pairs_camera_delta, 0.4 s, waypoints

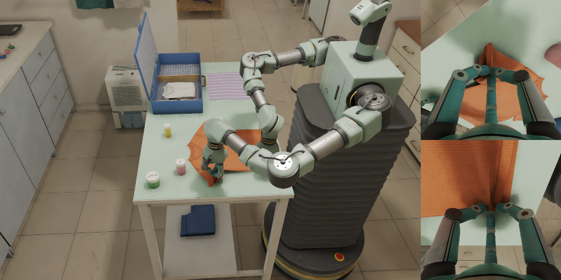R 221 113 1380, 0 74 68, 89 31 -34, 22, tips 0 -19 147, 17 10 147, -16 9 147. L 16 127 1331, -2 73 69, -100 4 -7, 1, tips 0 8 144, 10 -5 145, -7 -2 144. Base. Camera 1855, -1 -75 -66

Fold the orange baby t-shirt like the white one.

R: position x=-2 y=-1 z=+3 rotation rx=-0.6 ry=-0.1 rz=+0.1 grip=-17 thumb thumb_x=+0 thumb_y=+8 thumb_z=+0 index index_x=-8 index_y=-4 index_z=-1 middle middle_x=+6 middle_y=-4 middle_z=-1 | L: position x=+0 y=+0 z=+0 grip=-1 thumb thumb_x=+0 thumb_y=-4 thumb_z=-2 index index_x=-8 index_y=+3 index_z=-4 middle middle_x=+4 middle_y=+1 middle_z=-2 | base forward=+0 left=+0 turn_left=+0.0
